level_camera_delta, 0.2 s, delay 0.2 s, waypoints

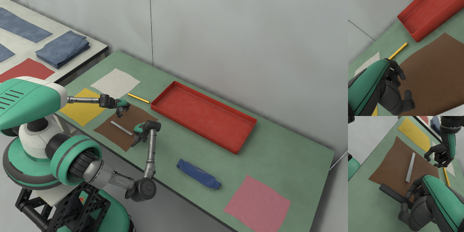R -159 1238 892, 3 100 -2, -72 3 69, 3, tips 19 33 107, 18 57 108, 6 45 63, -10 43 56, -22 42 51. L -278 1229 1077, 2 100 1, -56 2 -83, 15, tips 17 -26 107, 17 -68 108, 6 -44 74, -10 -40 66, -22 -39 59. Base. Camera 1274, 2 76 65, 100 -3 0

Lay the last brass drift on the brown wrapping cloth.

R489496512497523499497t499511494i502491495m500500501r500500500l500500500 L519495564498503501499t500500500i500500500m500500499r500500500l500500500 B500501500
